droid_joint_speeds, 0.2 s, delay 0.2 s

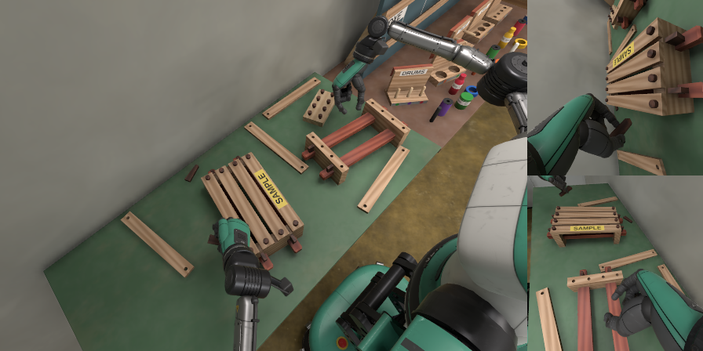R joints 106 55 -88 75 119 -87 -17, 529 -258 185, -49 7 -87, 62 73 -29, 14, tips 15 27 124, 16 67 125, 6 44 74, -10 40 65, -22 39 59. L joints 109 91 -100 136 59 -46 -11, 487 278 151, 51 34 -79, -57 82 -1, 5, tips 15 -32 124, 15 -61 125, 7 -44 67, -10 -42 60, -21 -41 54. Torso joints 203. Base. Camera 227 330 828, 42 -32 -85, -68 -73 -6

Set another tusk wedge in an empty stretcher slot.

[0.10, -0.52, -0.08, -0.51, 0.11, -0.22, 0.69, 0.90, -0.002, -0.014, 0.005, -0.004, 0.013, 0.005, 0.000, 0.000, 0.000, 0.000, 0.000, 0.000, 0.000, 0.000, 0.000, 0.18, -0.73, 0.02, 0.01, -0.27, -0.29, 0.25, 1.00, 0.000, 0.000, 0.000, 0.000, 0.000, 0.000, 0.000, 0.000, 0.000, 0.000, 0.000, 0.000, 0.000, 0.000, 0.000, 0.000, 0.000, 0.000, 0.00]
